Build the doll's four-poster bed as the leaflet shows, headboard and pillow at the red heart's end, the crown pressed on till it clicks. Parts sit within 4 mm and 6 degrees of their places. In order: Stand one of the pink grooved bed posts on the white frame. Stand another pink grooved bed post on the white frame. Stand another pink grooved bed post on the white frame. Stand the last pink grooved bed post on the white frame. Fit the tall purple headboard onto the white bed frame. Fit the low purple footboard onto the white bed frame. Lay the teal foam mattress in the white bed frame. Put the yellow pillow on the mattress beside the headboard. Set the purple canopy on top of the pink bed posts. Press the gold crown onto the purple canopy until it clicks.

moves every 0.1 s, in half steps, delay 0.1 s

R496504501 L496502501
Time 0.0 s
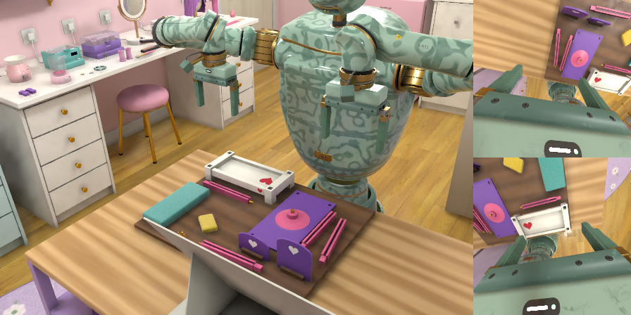C529 R480617530500600501421499561110e437579590 L554607456499600500421500561110e620568447

B500496500
B500484500
B500470500
B500458500
B500451500
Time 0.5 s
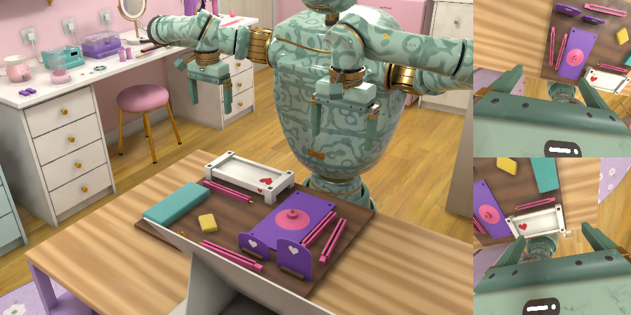C529 R473617535500600501421499561110e432579594 L547607461499600500421499561110e614568451

B500451500
B500457500
B500467500
B500481500
hold
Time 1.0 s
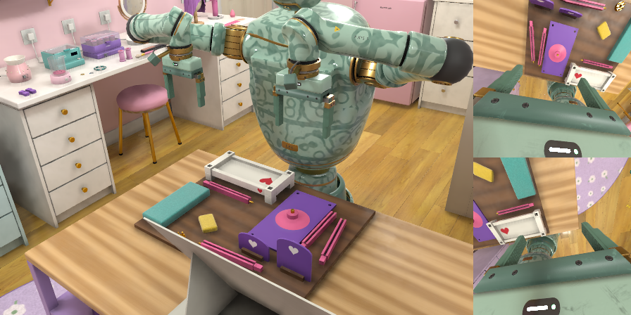C529 R456617549500600501421500561110e414579608 L529607475500600499421500561110e596568465

hold
hold
hold
hold
hold
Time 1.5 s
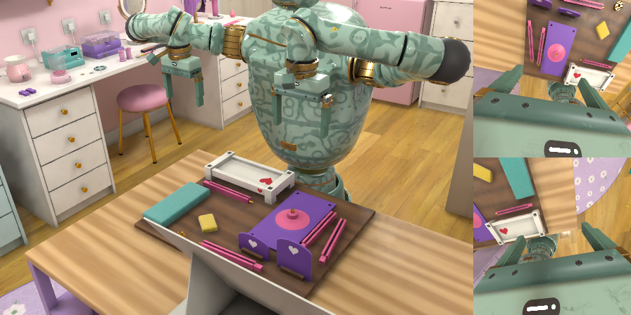C529 R455617549500600501421499561110e413579609 L529607475499600500421500561110e595568466

R497504499 L497502499
R498510497500506500500 L492502506499504503500
R502516492500512500460 L487500513500510507460
R509526484500520500460 L480500523502518513460
R514536478500530500460 L472500531502524518460
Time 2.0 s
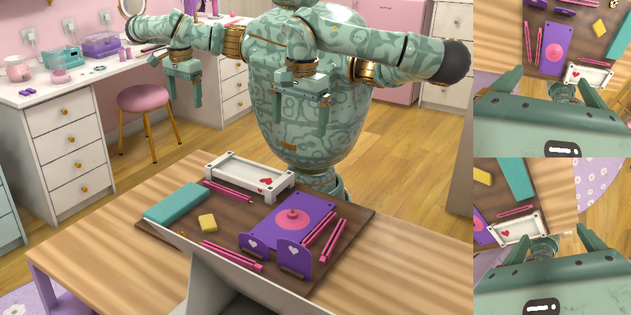C529 R456619548499600501425499566077e413580608 L528607477496600500424497565093e595568466

R516542474499536498460 L468498538502528521467
R518544473499536498469 L468498541498530523500
R518544473500538500500 L466498542497530524500
R520544472500538500500 L468496541497528524500
R520546472499538498500 L468496541497530524500
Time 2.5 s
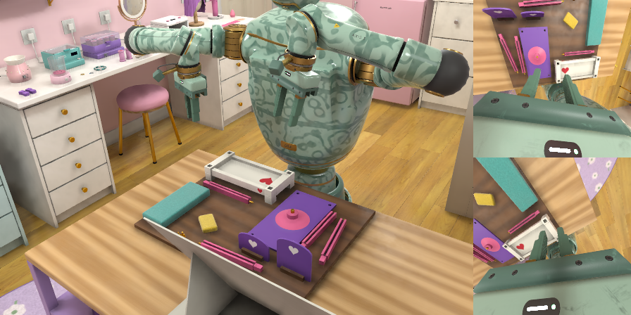C529 R462629541499600501450499587022e413586599 L521606488476597502446485583044e595573464

R518546473499538498500 L466496542496530522500
R518544473497538499500 L466496542494528523500
R518544473498538501500 L466496542492528524500
R518544473500538500500 L469496543492528524500
R518544473499536498500 L469496543491528526500
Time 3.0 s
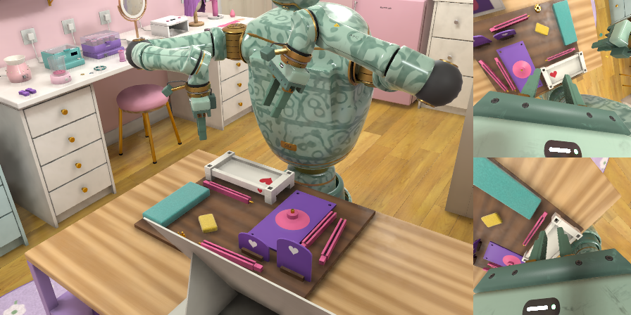C529 R468641535499600501483499599022e415594589 L513604499457590505473482595044e592578463

R518544473499536498500 L466496542490526524500
R521544474499538498500 L466496542488526525500e508534494
R520546472500538500500 L467494544488526525500e504534495
R520546472498538501500 L470494542486524526500
R518544473498538501500e532540454 L471496539487522523500
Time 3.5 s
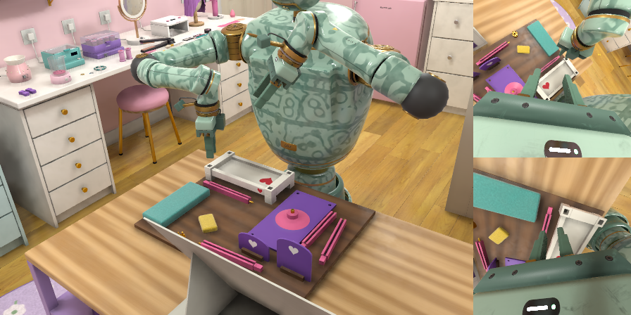C529 R474652527500600501517499598022e419603580 L505602510440579508500490599044e586584462

R519544475499538498500e533540456 L473496535489518519500
R518544473499538498500e534536458 L480498523491514516500
R518544473500536500500 L486500515494508509500
R518540476498532501500 L492500506496504505500
R514534481497528499500 L495502503
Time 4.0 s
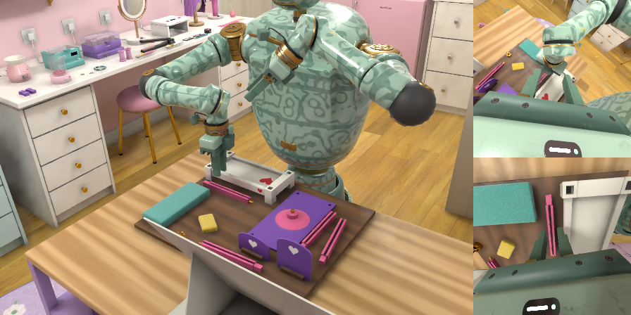C529 R480662520500600501550499587022e426614574 L501601517430571509513500599044e580588461

R508526487499520498500e521504471
R506516491499512498500e515492473
R499508496
hold
R497504499500500500500
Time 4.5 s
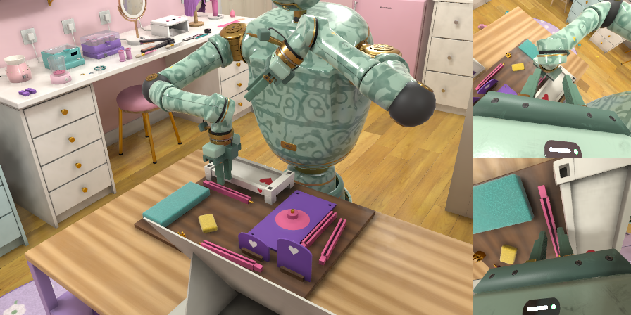C529 R482667518500600500561500579022e428617571 L501601517430571509513501599044e580588461

hold
hold
hold
R496504501 L493502500
R493506500 L490504500
hold
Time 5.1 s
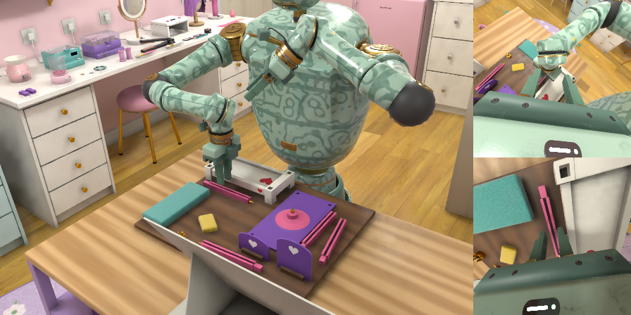C529 R482667518500600500561500579022e428617571 L501601517430571509513501599044e580588461

hold
hold
R497506499
R497512499
R497522499
R497530499
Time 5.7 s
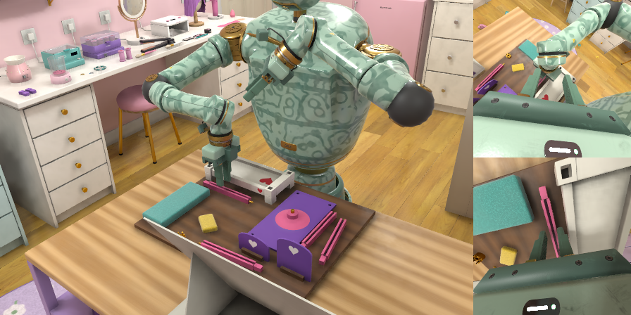C529 R481668518500600500561500579022e428617571 L500601517430571509513501599044e579588461

R499536498
R500536500502500499500
R500528500e512500482
R497518499e509490482
R497510499e509490482
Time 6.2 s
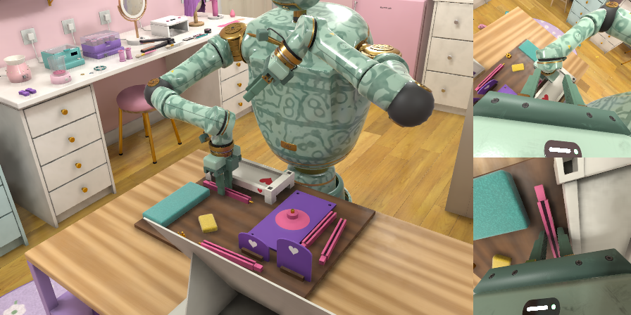C529 R482676518500600501561499579022e429620572 L500601517430571509513501599044e579588461

hold
hold
R497502499500500500478
hold
R497504499
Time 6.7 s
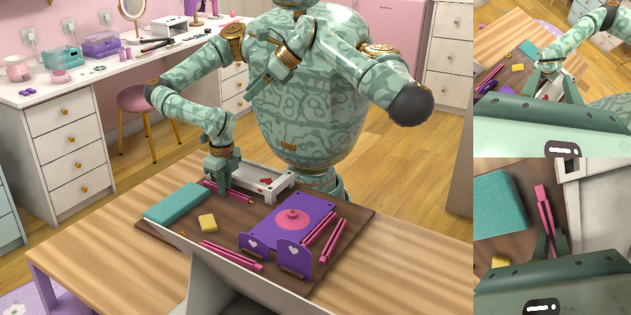C529 R482676518500600501561500579015e429620571 L500601517430571509513501599044e579588461

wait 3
R497496499
R497486499
R497468499499498496500
R497452499499494491500
R496444501497490485500
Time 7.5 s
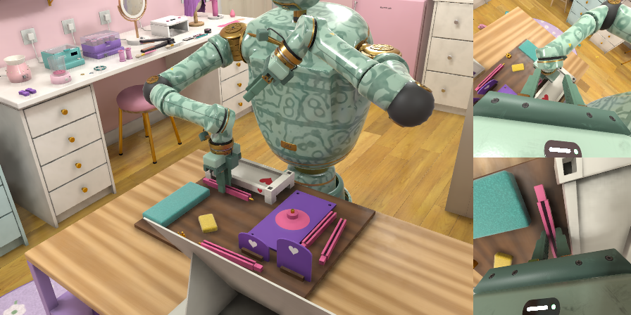C529 R482673518501600500561499580015e428618571 L500601517430571509513501599044e579588461

R495444503496484476500
R493444504494480470500
R492444503492480467500
R494444502490480468500
R494442502489478469500
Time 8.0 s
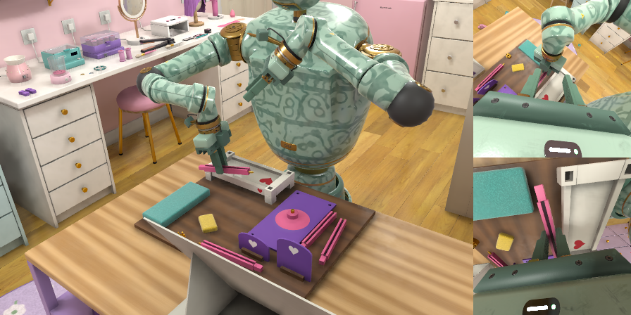C529 R481657519522597497547492588015e422614579 L500601517430571509514501599044e579588461

R495442503489480469500e495504513
R493442504488480467500
R492444503486480468500
R492442503486482468500 L494504502
R492444503484484470500 L491506501
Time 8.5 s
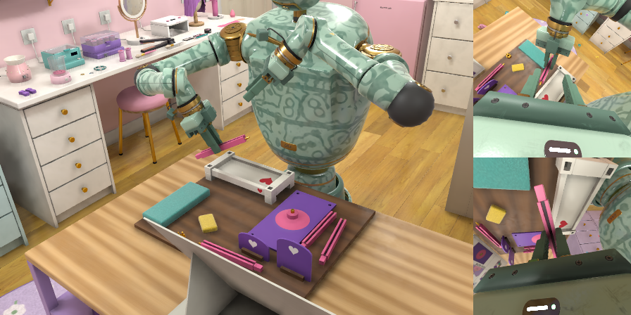C529 R480640519550587493527492596015e419614587 L500601517430571509513501599044e579588461

R492446503485484471500 L487512502
R494458502487488477500 L475524502502500499500
R496470501490492482500 L466534504
R496486501495496489500 L463538506
R496496501 L466534506
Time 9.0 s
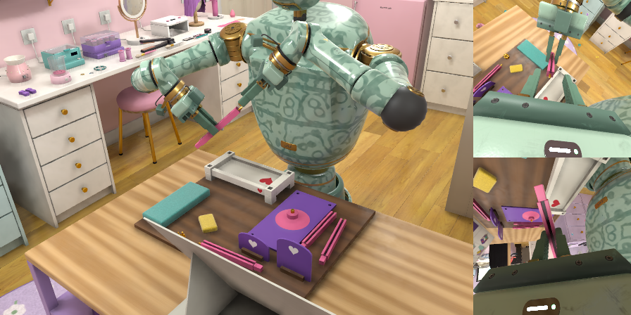C529 R480627520569572490515499599015e418615591 L496606518430571510514500599044e575592462

L473526503
L482516502
L489508502
hold
hold
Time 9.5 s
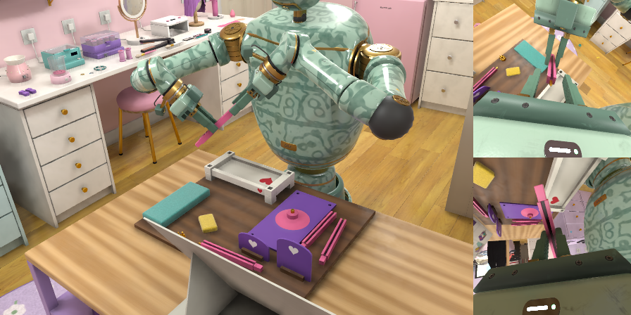C529 R479626520570571490514500599015e418615591 L491611519430571510514500599044e570596462

hold
L492506498
L487512499
L481520501
L475524502
L478522503503502501500
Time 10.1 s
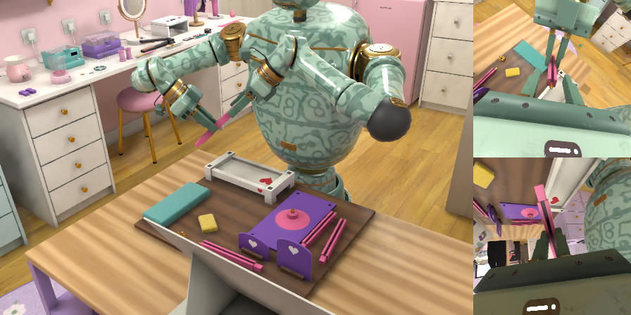C529 R479626520570571490514500599015e418615591 L489613518430571510513500599044e569598463

L482516502
L488510501500500500500
L493506500
hold
L497502499500500500460
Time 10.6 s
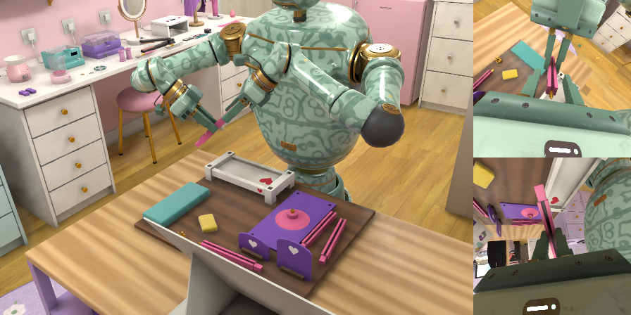C529 R479626520570571490514500599015e418615591 L486616519430571511514499599044e567601464

L497502499500500500460
L496502501500500500460
L496504501500500500484
hold
hold
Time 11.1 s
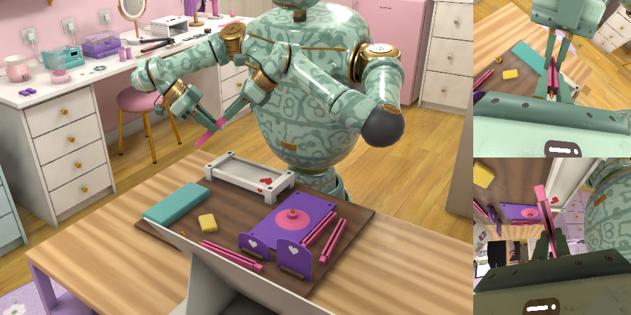C529 R479626520570571490514500599015e418615591 L486616519430571510514499599016e567601464

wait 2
R496502498
R496500498500500500518
R490496500
R482490502
R466478504503502501500
R453472505505504504500
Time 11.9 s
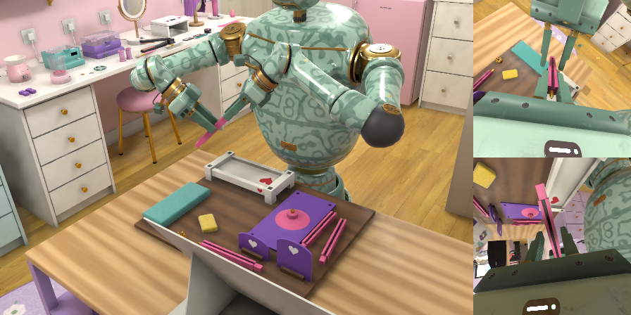C529 R478625521570571490514500599033e417614591 L486616519430571510514499599016e567601464

R447480507512512511500
R446492510520518515500
R446498510522522519500
R447502507522524521500 L494502499502500499500
R447502507522526521500 L491502501502498496500
